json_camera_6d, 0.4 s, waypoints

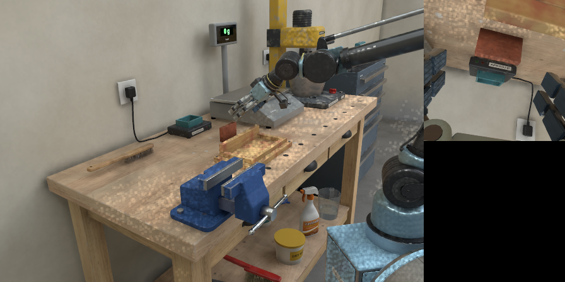R 113 -106 1279, -53 54 65, -60 30 -74, 120. Camera 459, -5 -94 -34
{"arm": {"position": [0.113, -0.106, 1.279], "rotation": [0.600, 0.783, -0.164, -0.597, 0.302, -0.744], "gripper": 0.120}}

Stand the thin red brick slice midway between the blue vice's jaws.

{"arm": {"position": [0.052, -0.079, 1.330], "rotation": [0.600, 0.783, -0.164, -0.597, 0.302, -0.744], "gripper": 0.113}}
